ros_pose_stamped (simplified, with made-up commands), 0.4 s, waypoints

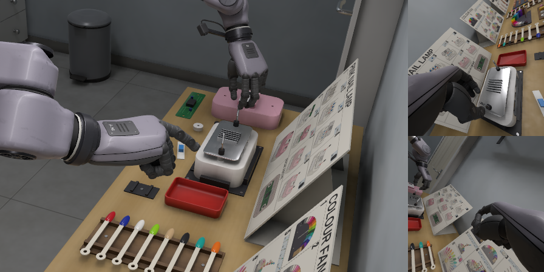R 329 -200 293, 35 33 -88, 64 60 48, 0, tips 32 78 95, 26 110 122, 5 41 64, -11 37 59, -27 36 54. L 325 349 145, 0 0 -100, -71 71 0, 29, tips 14 -25 124, 22 -69 125, 5 -69 125, -11 -40 66, -27 -37 60. Base. Camera 535 -800 759, -20 82 -53, 95 30 10
right_pose: {position: {x: 0.3292, y: -0.2002, z: 0.2925}, orientation: {x: 0.386, y: 0.888, z: 0.228, w: 0.100}}
right_gripper: {position: 0.0000}
right_thumb: {thumb_x: 0.0325, thumb_y: 0.0778, thumb_z: 0.0948}
right_index: {index_x: 0.0264, index_y: 0.1101, index_z: 0.1218}
right_middle: {middle_x: 0.0050, middle_y: 0.0405, middle_z: 0.0638}
right_ring: {ring_x: -0.0112, ring_y: 0.0374, ring_z: 0.0586}
right_little: {little_x: -0.0268, little_y: 0.0360, little_z: 0.0543}
left_pose: {position: {x: 0.3253, y: 0.3487, z: 0.1450}, orientation: {x: 0.384, y: -0.923, z: 0.000, w: 0.000}}
left_gripper: {position: 0.0294}
left_thumb: {thumb_x: 0.0145, thumb_y: -0.0247, thumb_z: 0.1244}
left_index: {index_x: 0.0225, index_y: -0.0691, index_z: 0.1252}
left_middle: {middle_x: 0.0050, middle_y: -0.0692, middle_z: 0.1249}
left_ring: {ring_x: -0.0113, ring_y: -0.0399, ring_z: 0.0658}
left_little: {little_x: -0.0270, little_y: -0.0374, little_z: 0.0595}
base: {forward: 0.0000, left: 0.0000, turn_left: 0.000}

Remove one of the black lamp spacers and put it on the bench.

right_thumb: {thumb_x: 0.0324, thumb_y: 0.0786, thumb_z: 0.0947}
right_index: {index_x: 0.0267, index_y: 0.1102, index_z: 0.1217}
right_middle: {middle_x: 0.0050, middle_y: 0.0405, middle_z: 0.0637}
right_ring: {ring_x: -0.0111, ring_y: 0.0372, ring_z: 0.0584}
right_little: {little_x: -0.0267, little_y: 0.0360, little_z: 0.0542}
left_pose: {position: {x: 0.3250, y: 0.3491, z: 0.1264}, orientation: {x: 0.384, y: -0.923, z: 0.000, w: 0.000}}
left_gripper: {position: 0.0178}
left_thumb: {thumb_x: 0.0157, thumb_y: -0.0354, thumb_z: 0.1224}
left_index: {index_x: 0.0224, index_y: -0.0647, index_z: 0.1242}
left_middle: {middle_x: 0.0050, middle_y: -0.0648, middle_z: 0.1239}
left_ring: {ring_x: -0.0115, ring_y: -0.0400, ring_z: 0.0652}
left_little: {little_x: -0.0272, little_y: -0.0375, little_z: 0.0589}
base: {forward: 0.0000, left: -0.0001, turn_left: 0.000}
